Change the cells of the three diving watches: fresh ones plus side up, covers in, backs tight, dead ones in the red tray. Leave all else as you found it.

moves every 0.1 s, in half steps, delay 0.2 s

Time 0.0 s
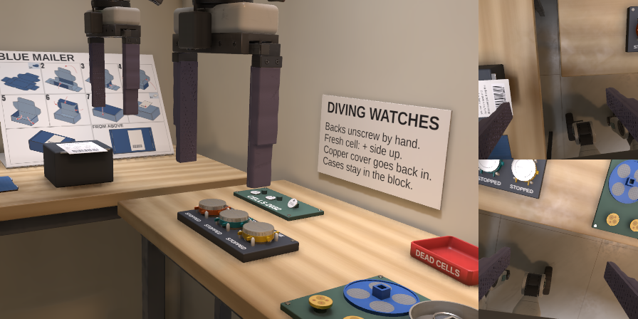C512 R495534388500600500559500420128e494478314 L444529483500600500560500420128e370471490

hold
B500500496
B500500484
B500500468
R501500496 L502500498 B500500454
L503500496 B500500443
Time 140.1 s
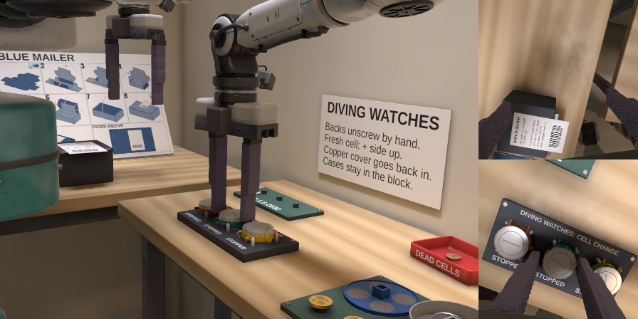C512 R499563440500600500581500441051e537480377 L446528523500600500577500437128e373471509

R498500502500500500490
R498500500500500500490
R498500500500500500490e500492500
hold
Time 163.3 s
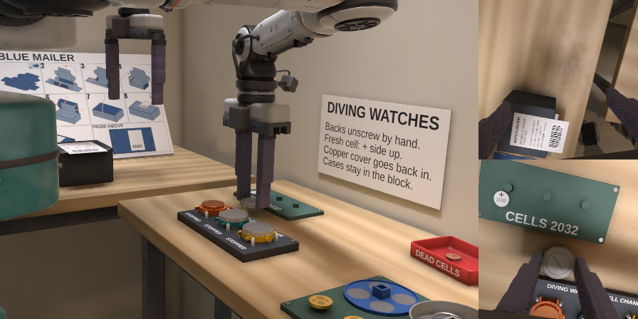C512 R508568465500600500554500416044e530483395 L446529523500600500578500437128e373471509

R500510500500500500510
R500504500500500500507
hold
hold
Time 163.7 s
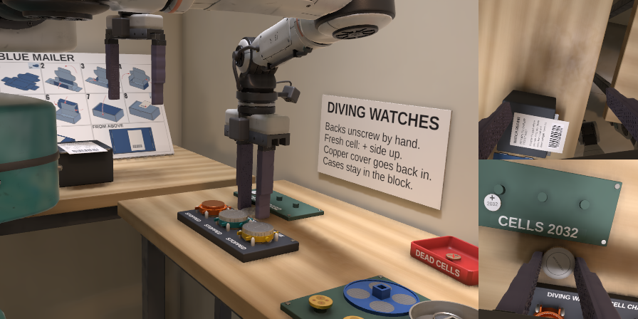C512 R508570465500600500554500416054e529484395 L446528523500600500577500437128e373471509

hold
hold
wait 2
R498474500
R493450495500500500495
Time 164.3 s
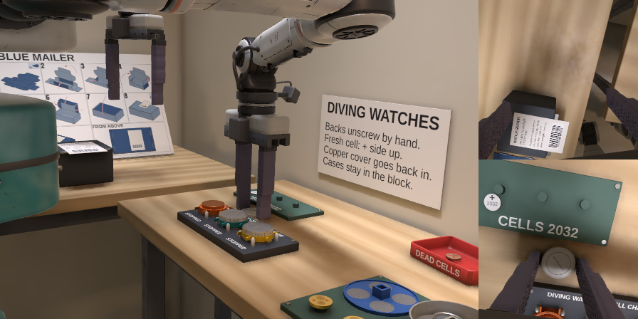C512 R508570465500600500554500416051e529484395 L446528523500600500577500437128e373471509

R467438478
R441444464
R432466460
R438492461
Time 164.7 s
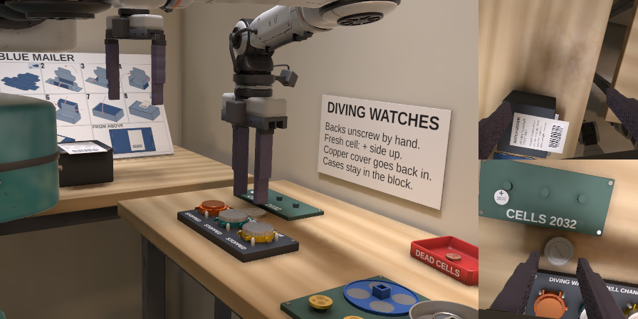C512 R503560462500600500554500416048e531478392 L446528523500600500577500437128e373471509

R458510473
R476516484
R487514494
R494508499
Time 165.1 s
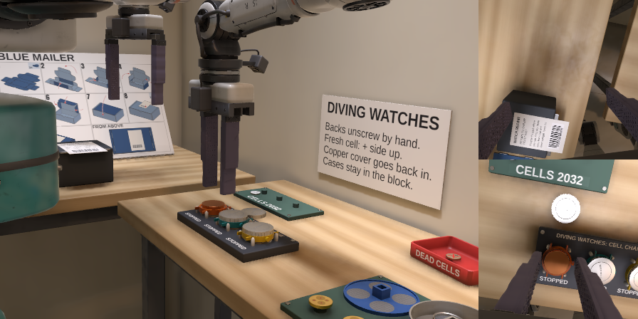C512 R492558455501600500554500416046e531478392 L446528523500600500577500437128e373471509

R500504500
hold
hold
hold
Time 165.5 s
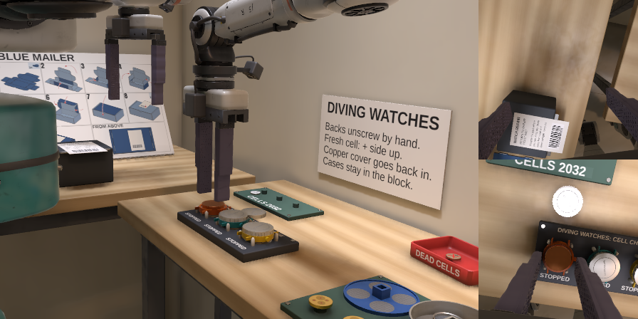C512 R491560454500600500554500416046e531478392 L446528523500600500577500437128e373471509

R500508502
R502516502
R500516500
R500512500
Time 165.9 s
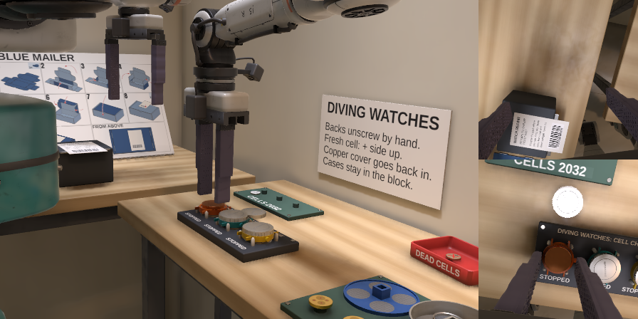C512 R491561454500600500554500416046e531479393 L446528523500600500577500437128e373471509

R500508500
R500506500
hold
hold
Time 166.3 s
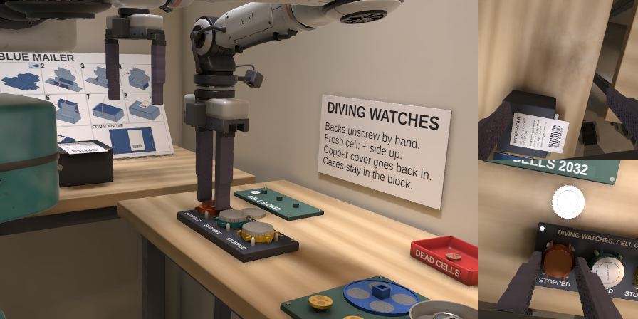C512 R491564454500600500554500416046e531480393 L446528523500600500577500437128e373471509

R500500500500500500495
hold
hold
R500500500500500500495
hold
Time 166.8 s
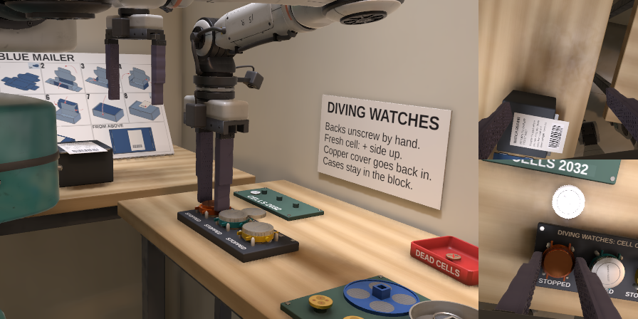C512 R491564454500600500554500416041e531481393 L446528523500600500577500437128e373471509

R500500500500500500495
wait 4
R500482502
R497466508
R480468533
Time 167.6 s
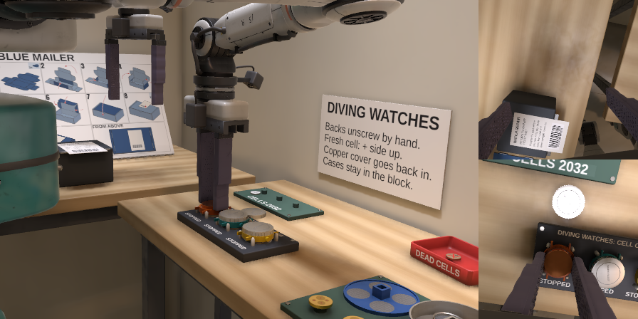C512 R491563454500600500554500416038e531480393 L446528523500600500577500437128e373471509

R463486561
R458510568e457502564
R463530561
R475542540
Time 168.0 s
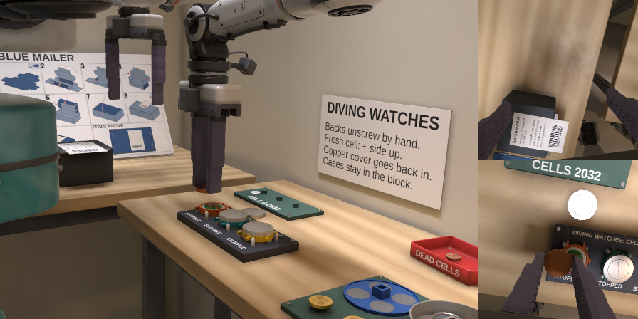C512 R485558463500600499554499416038e524479403 L446528523500600500578500437128e373471509

R486546524
R494536511
R497524504
R500516500
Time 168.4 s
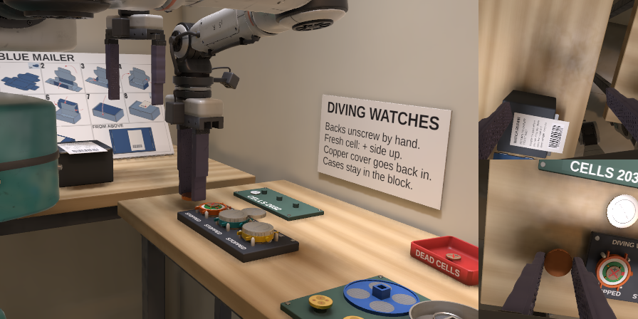C512 R480567471500600499554499416038e519484409 L446528523500600500577500437128e373471509

R502510498500500500510
R502504500500500500509
R500500500
hold
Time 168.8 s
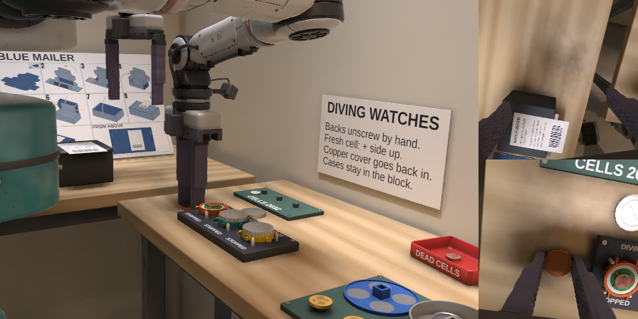C512 R480570471500600500554500416038e519485409 L446528523500600500577500437128e373471509

hold
hold
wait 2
R503476496
R506452489500500500480
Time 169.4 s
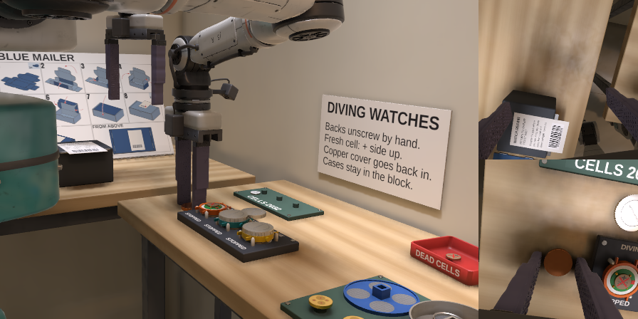C512 R480570471500600500554500416047e519485409 L446528523500600500577500437128e373471509

R520440467
R532442445
R537464435
R534492441
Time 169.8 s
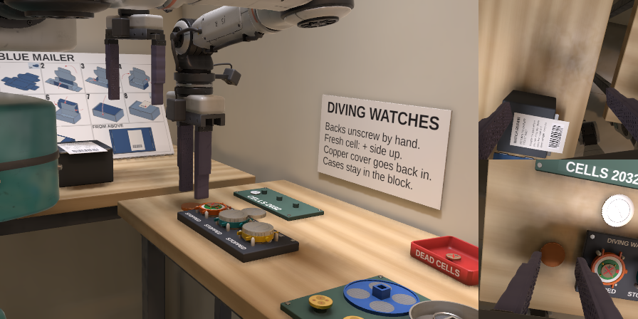C512 R483560466500600500554500416047e525478402 L446528523500600500578500437128e373471509

R526510458
R514514476
R506514489
R503510496
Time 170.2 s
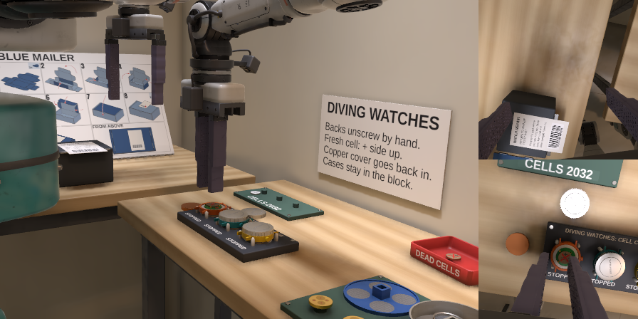C512 R490558455500600500554500416027e531478393 L446528523500600500577500437128e373471509

hold
hold
hold
R500508502
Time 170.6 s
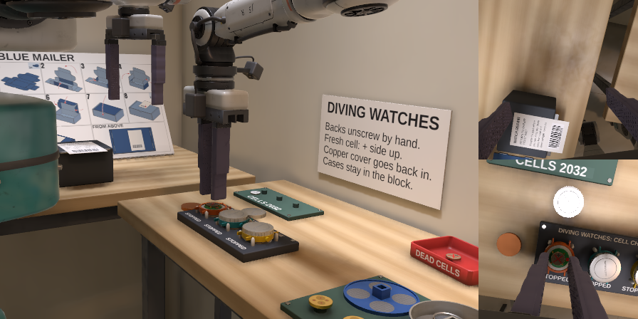C512 R491560454500600500554500416027e531478393 L446528523500600500578500437128e373471509

R500518502
R500518502
R500512502
R500506500
R500504500
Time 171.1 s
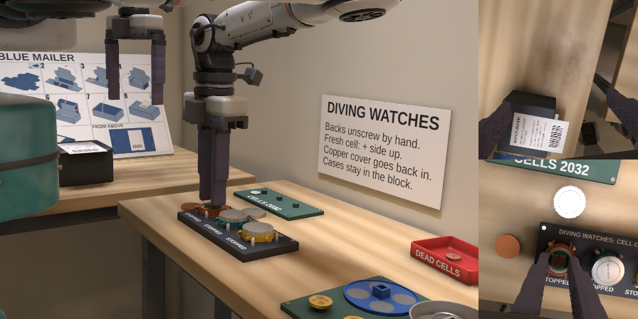C512 R490563455500600500554500416027e530480393 L446528523500600500577500437128e373471509

hold
hold
R500500500500500500497
R500500500500500500496
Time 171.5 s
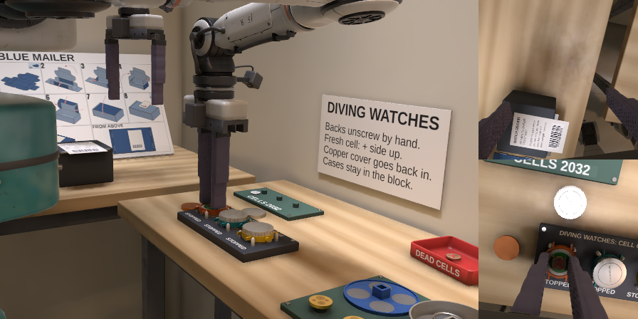C512 R490564455500600500554500416027e530481393 L446528523500600500577500437128e373471509

hold
R500500500500500500497
hold
R500500500500500500497
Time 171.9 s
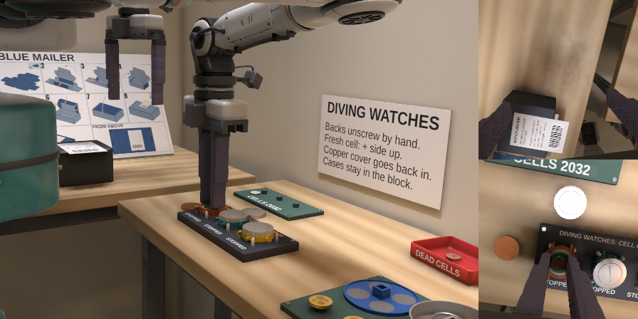C512 R490564455500600500554500416020e530481393 L446528523500600500577500437128e373471509

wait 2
R500500500502500500496
R500500500502500500509
R500500500500500500500
hold
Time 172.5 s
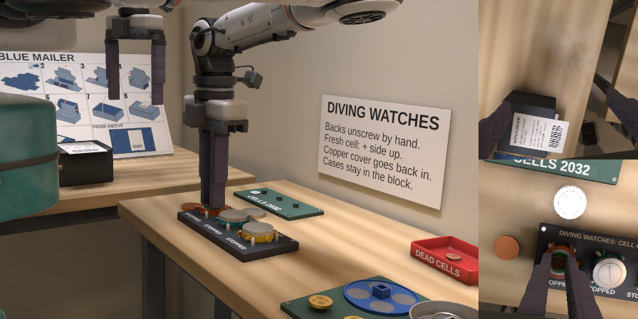C512 R490564455500600500554500416019e531481393 L446528523500600500577500437128e373471509

hold
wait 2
R500494500
R500490500
R500488500
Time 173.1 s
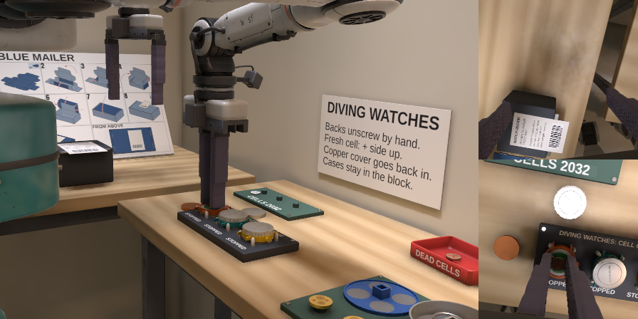C512 R490563455500600500554500416020e531480393 L446528523500600500577500437128e373471509

R500492500
R500496500
hold
hold
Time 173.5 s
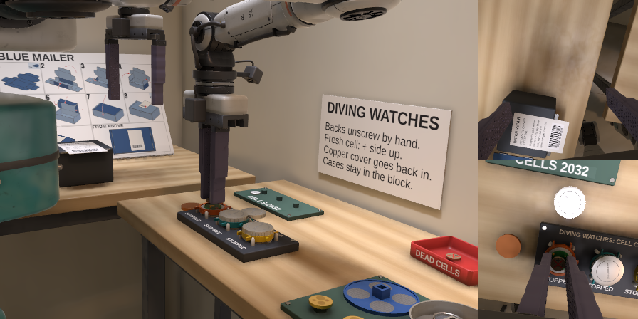C512 R490561455500600500554500416020e531479393 L446528523500600500577500437128e373471509

R511488494
R527478486500502500500
R553478473500504500500
R576484460500504500500e525486437
R587488454500504500500
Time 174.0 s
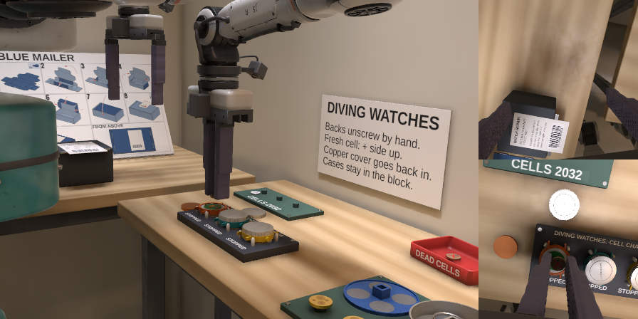C512 R495558453500600500553500415020e533478387 L446528523500600500577500437128e373471509

R589492452498504500500
R591494453498504500500
R593496453498506500500
R591498455
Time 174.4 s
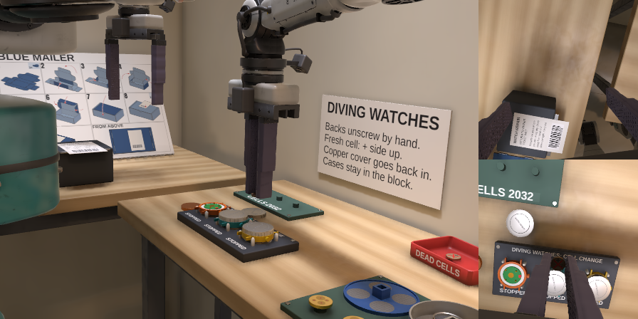C512 R514556443500600500550500414020e539477370 L446528523500600500577500437128e373472509

R591500455500504500500e506500442
R591500453500506498500e503498448
R591502453500506498500
R591504455
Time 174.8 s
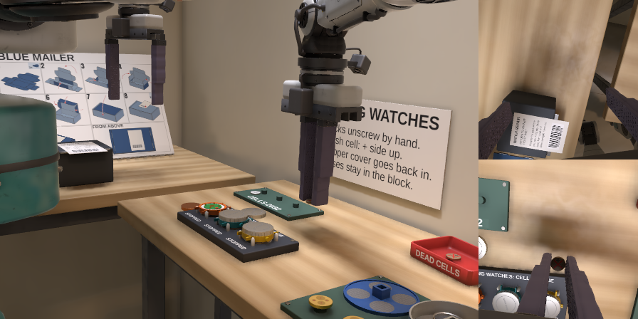C512 R534555433499600500547500412020e540477357 L446528523500600500577500437128e373471509

R591504455500504500500
R591506453498506500500
R591508455498506498500
R587510456500504498500
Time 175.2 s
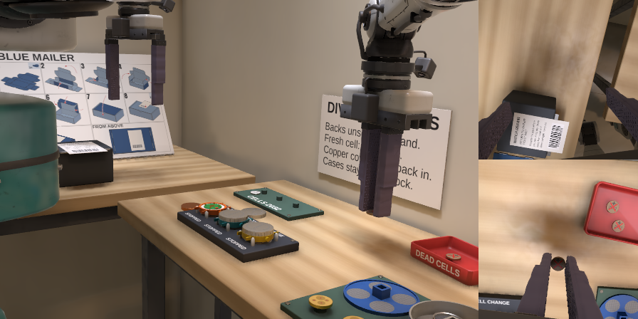C512 R555556422499600500544501410020e540479349 L446528523500600500577500437128e373471509

R580512459500504498500
R569514465500504498500
R555514473e500500502
R538516482500502498500
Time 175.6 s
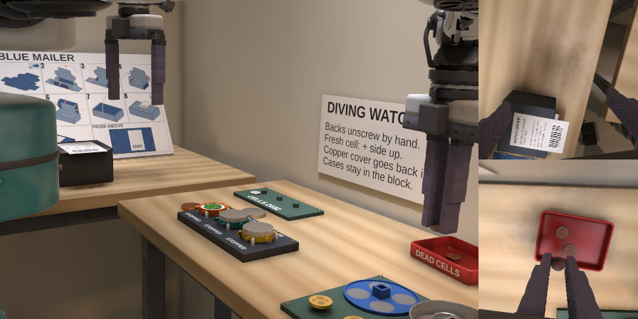C512 R573559413499600500541500409020e540481346 L446528523500600500577500437128e373471509

R522514490
R511508496
R504502499
hold
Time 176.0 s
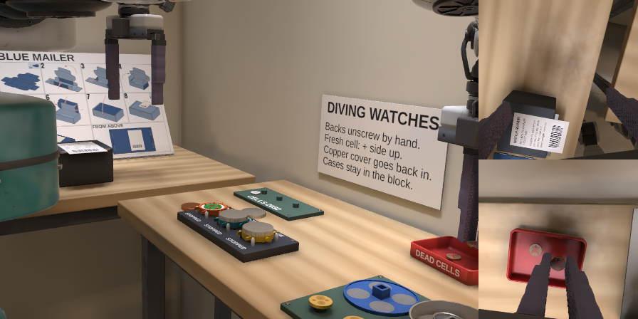C512 R580562409500600500540500408020e540481347 L446528523500600500578500437128e373471509

hold
R500508500
R500516500
R500522500
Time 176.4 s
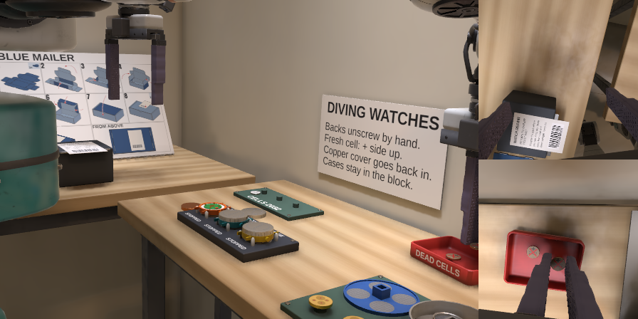C512 R581563409500600500540500408020e540482347 L446528523500600500577500437128e373471509

R500526500
R500522500
R500516500
R500510500
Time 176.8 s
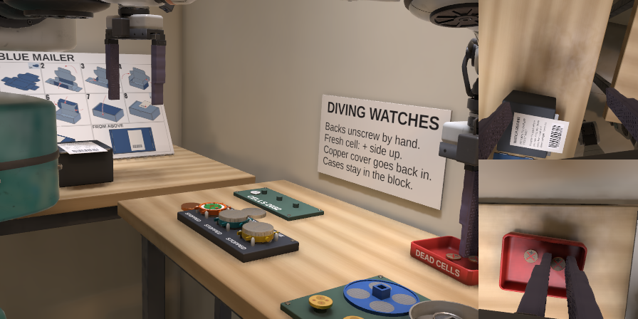C512 R581568409500600500540500408020e540483348 L446528523500600500577500437128e373471509

R500506500500500500510
R500502500500500500507
hold
hold
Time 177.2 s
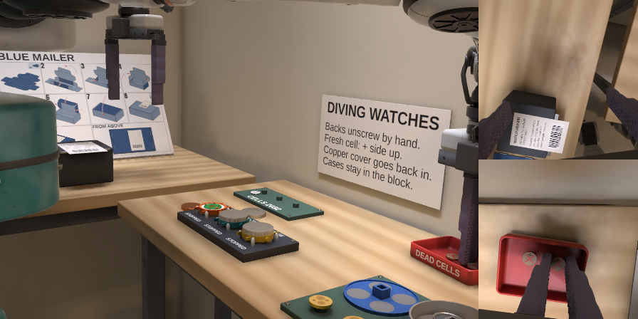C512 R581569409500600500540500408020e540484348 L446528523500600500577500437128e373471509

hold
hold
hold
hold
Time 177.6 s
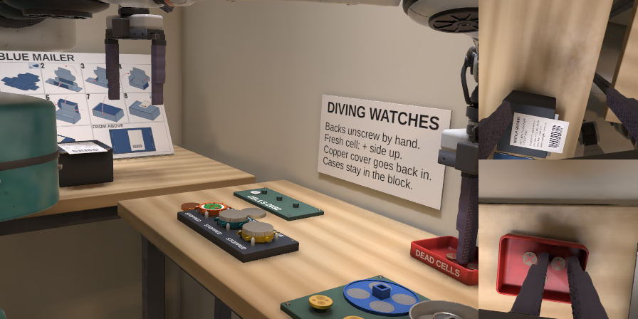C512 R581569409500600500540500408027e540484348 L446528523500600500577500437128e373471509

R500480500
R495458505
R475454530500502500500
R454462557500504500500
R439474571498506500500
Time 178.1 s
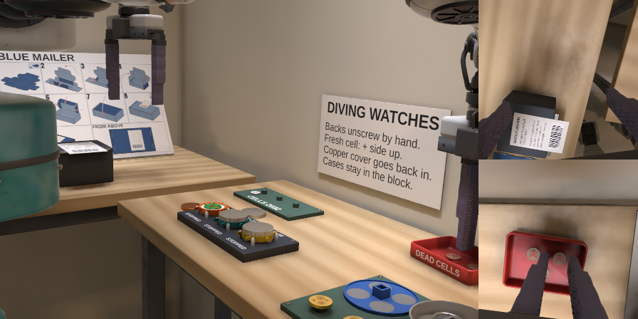C512 R578562412500600501539501408027e540482348 L446528523500600500577500437128e373471509

R434482576e502488549
R434488578500504502500e499484553
R434490580500506502500e496488556
R434494580500506500500
